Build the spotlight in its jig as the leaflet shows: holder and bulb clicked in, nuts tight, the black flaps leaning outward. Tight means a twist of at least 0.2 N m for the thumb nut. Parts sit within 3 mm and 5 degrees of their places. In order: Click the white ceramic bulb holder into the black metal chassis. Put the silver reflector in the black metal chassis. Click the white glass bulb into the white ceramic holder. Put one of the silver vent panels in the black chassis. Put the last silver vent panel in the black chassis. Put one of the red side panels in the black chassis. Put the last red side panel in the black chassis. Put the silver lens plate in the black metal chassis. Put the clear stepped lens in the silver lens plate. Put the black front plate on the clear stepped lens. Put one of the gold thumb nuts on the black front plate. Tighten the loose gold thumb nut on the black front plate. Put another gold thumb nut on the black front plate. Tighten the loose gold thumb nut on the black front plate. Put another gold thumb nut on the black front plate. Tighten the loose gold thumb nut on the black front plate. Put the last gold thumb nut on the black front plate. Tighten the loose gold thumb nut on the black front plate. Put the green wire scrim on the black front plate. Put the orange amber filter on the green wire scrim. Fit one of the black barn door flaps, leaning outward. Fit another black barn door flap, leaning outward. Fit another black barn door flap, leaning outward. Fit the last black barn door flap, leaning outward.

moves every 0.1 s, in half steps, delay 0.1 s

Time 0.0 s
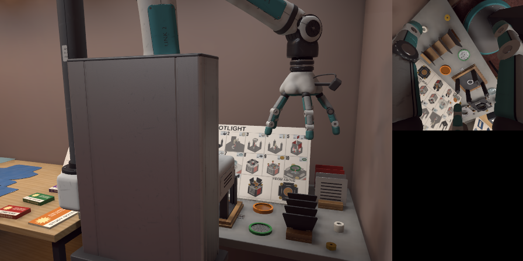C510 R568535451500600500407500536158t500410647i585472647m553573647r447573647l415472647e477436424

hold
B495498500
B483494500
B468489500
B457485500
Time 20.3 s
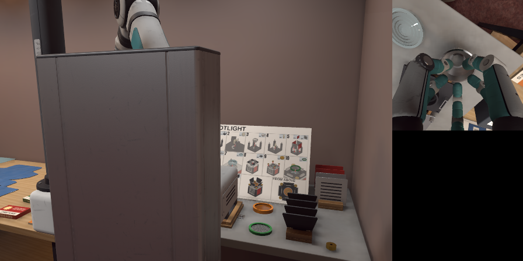C510 R434599511500600500430500571036t500474646i525492647m515521646r484521647l475492647e463456454

Rt500485500i507497499m505506499r504495500l493498499
Rt500485501i507497500m505507500l492498500
Rt500484500i508497500m506507500r504495500l492497500
Rt500482500i510497501m507509501r504495500l490497501
Ri510497501m507509501r504494500l490496501
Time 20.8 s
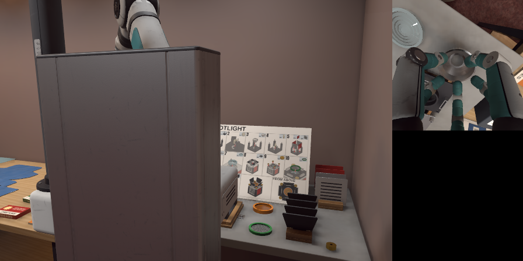C510 R434599511500600500430500571049t500457647i532489646m520528646r488516647l467489646e463456454

Ri510497501m507509501r504494500l490497501
Ri510497500m507509500r504494499l490497500
Ri510497500m506509500r505493498l490497500
Ri510497499m505507499r505493497l491497499
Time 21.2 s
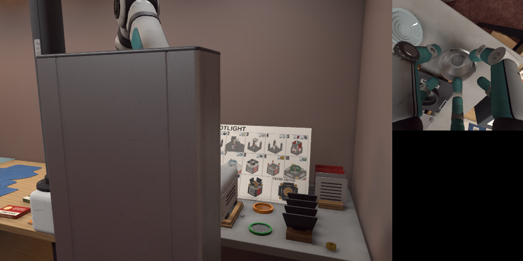C510 R434599511500600500430500571060t500445647i543486647m528538647r492511647l457486647e463456454

Rm503504500
hold
hold
R503504497
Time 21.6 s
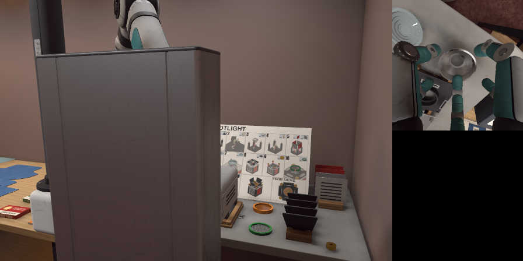C510 R434599511500600500430500571060t500445647i552483647m532544647r497504644l448483647e463456454

R503510495502500499500
R503516495
R501520496
R501522498
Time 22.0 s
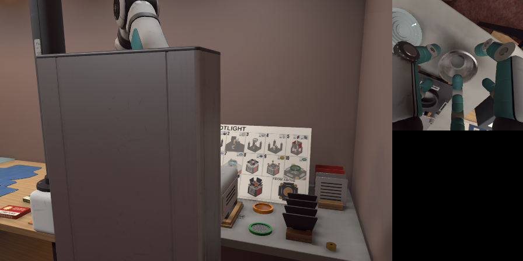C510 R435602511500600500430500571060t500445647i552483646m533544647r497504644l448483646e462458456

R501520498
R501514498
R501510498
R501506498
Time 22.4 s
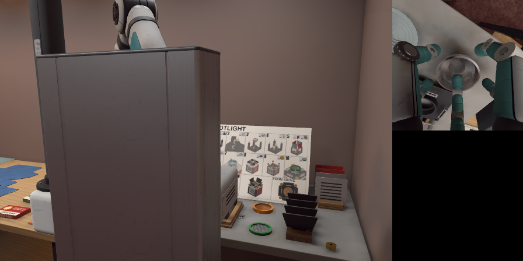C510 R435606510500600500430500571060t500445647i552483646m533544647r497504644l448483646e461460457

hold
hold
hold
Rt500509500i495502500m496495500l505501500
hold
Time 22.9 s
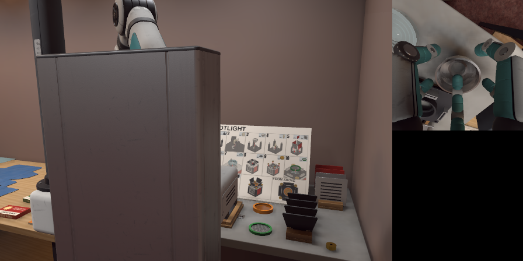C510 R435607510500600500430500571060t500445647i552483646m532544647r497504644l448483646e461460458

Rt500508500
Rt500505500i495501500m497496500l504502500
Rm497496500l504502500
Rt500502500i496501500m497496500l504502500
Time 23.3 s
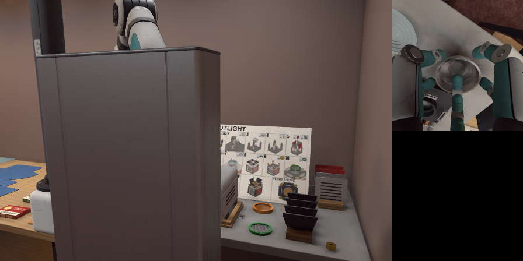C510 R435607510500600500430500571049t500456647i547485647m528539647r497504644l453485647e461460458

Ri496502500m497496500l504501500
Ri496502500m497496500l504501500
Ri497501500l504501500
Rt500501500m497496499l504501500
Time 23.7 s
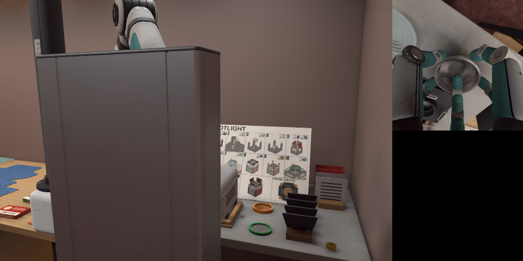C510 R435607510500600500430500571045t500456647i542487647m525535647r497504644l458486647e461460458

Rt500502499m496495498l504501500
Rm496494498l504502500
R502494499t500503499l505502500
R508472498500498500500l506502499
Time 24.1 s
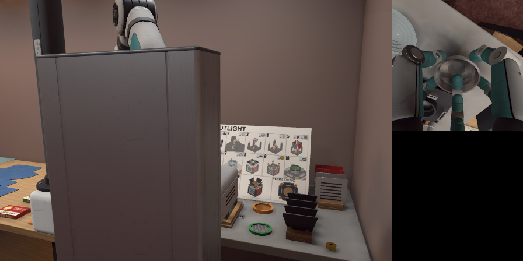C510 R435607510500600500430500571044t500457646i541487647m525534647r497504644l459486647e461460458

R519448495t500504499l506503499
R549430489500496500500
R579424485500492500500
R599426484500490500500
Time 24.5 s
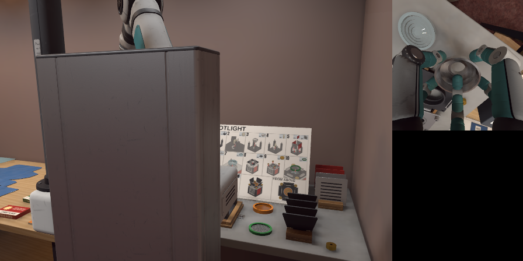C510 R444593509500600501427500568044t500457646i541487647m525534647r497504644l459487647e469451449

R607430484500490500500
R611434483500490500500
R615438480499490498500
R617442479498490499500
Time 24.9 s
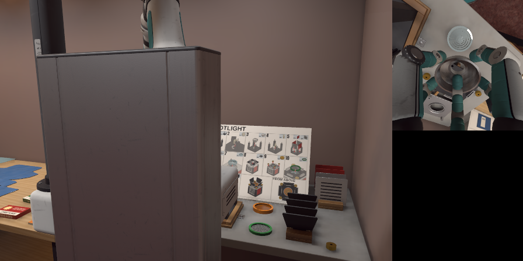C510 R468579506499600501422499563044t500457646i541487647m525534647r497504644l459487647e482442437

R619444481498488499500
R621454482499488498500
R623470482499488498500
R619498481499488498500
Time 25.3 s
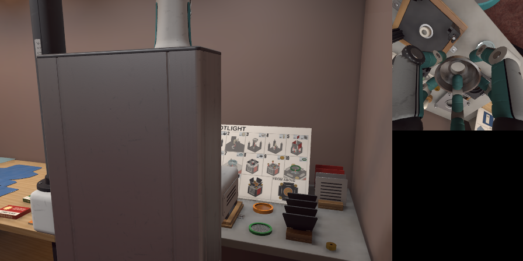C510 R490571502499600501418499557044t500457646i541487647m525534647r497504644l459487647e488439428

R609526481499490498500
R581560487499492498500
R556584491
R530582494
